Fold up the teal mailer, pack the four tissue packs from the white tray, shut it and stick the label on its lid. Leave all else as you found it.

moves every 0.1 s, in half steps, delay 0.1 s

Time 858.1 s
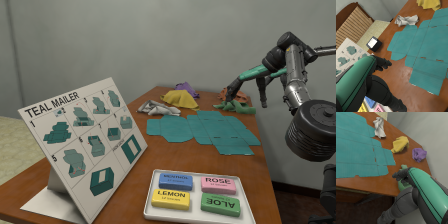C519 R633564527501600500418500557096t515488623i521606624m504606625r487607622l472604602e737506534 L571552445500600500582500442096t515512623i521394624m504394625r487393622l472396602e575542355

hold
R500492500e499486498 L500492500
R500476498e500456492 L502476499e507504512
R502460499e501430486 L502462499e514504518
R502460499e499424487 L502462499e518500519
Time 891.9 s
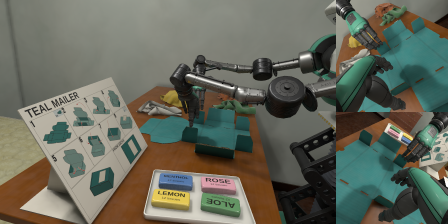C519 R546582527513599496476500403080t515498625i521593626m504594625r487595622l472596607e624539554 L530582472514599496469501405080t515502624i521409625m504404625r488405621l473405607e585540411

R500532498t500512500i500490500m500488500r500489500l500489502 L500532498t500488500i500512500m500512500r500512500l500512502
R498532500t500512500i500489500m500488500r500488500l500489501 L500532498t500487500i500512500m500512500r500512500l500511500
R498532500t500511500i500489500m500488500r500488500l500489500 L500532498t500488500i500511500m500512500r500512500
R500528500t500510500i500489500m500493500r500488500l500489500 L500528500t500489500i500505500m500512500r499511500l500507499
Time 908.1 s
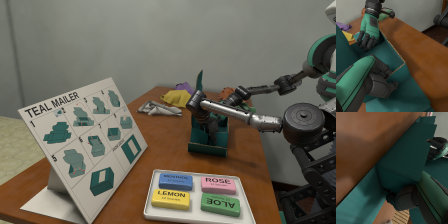C519 R556602523427558535470519406000t515538624i522552624m505552625r487551621l472551610e667562572 L552600465527596493465503406000t516459623i521446626m504448625r488451622l473450609e594555397

Rt503515494m500499499r500499500
R498506501501502502500
Rt504522491i500489495m500497499r501497499 Lt500490497i500508497m501503499r500501500
Rt505533483i499483491m500494497r501496498 Lt500498500i500502500m500501500r500499500
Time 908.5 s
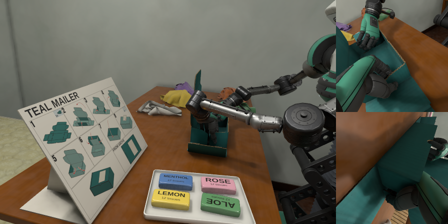C519 R556602523426558536470519407000t515538624i520552624m505552624r487550621l472551610e667562572 L552600465527596493465503406000t516459623i521446626m504448625r487453622l473450609e594555397

Rt505536481i499481490m500493496 Lt500501500i500499500m500499500l500499500
Rt505536480m500493496l500499500 Lt500501500i499499500m500498500r500498500l500498500
Ri498480490 Lt500501499i500498499m500497499r500497500l500497500
Lt500502500i500498500m500497500r500497500l500497500
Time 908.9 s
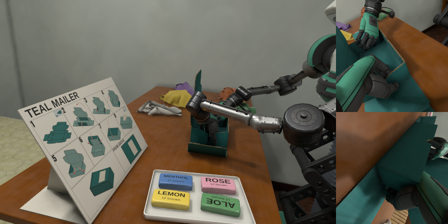C519 R556602523426558536470519407000t515539624i520552624m504551624r488549621l472551610e667562572 L553601465527596493465503406001t516461624i521444626m504447625r487452622l473449609e594555397

Lt499508500i500491499m500492500r500492500l500492500
Lt499512501i500489500m500488501r500483500l499485500
Lt499509501r500484500l500486500
Li500496500r500490500l500490500
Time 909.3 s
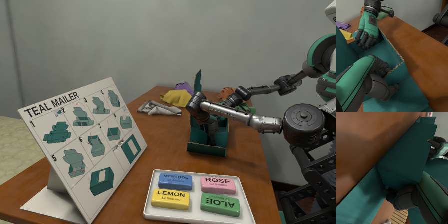C519 R556602523426558536470519407000t515540623i520552625m504551624r488549621l472551610e667562572 L553602465527596493465503406016t515468624i521436625m504438625r487442621l473440609e594555397

Lt500502500
hold
hold
L500500500
L501492504501500504500m500499500r500499500
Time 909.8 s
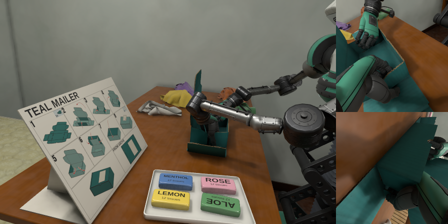C519 R556602523426558536470519407000t515540623i520552625m504551624r488550621l472551610e667562572 L553602465527596493465503406026t515473624i521432625m504433625r487432622l473430609e594555397

L503470515504496517500
L500442518510492527500t500501500i500499500l500499500e509492455
L492414500523490532500
L480408471537490527500t500502500m500499500r500499500l500498500
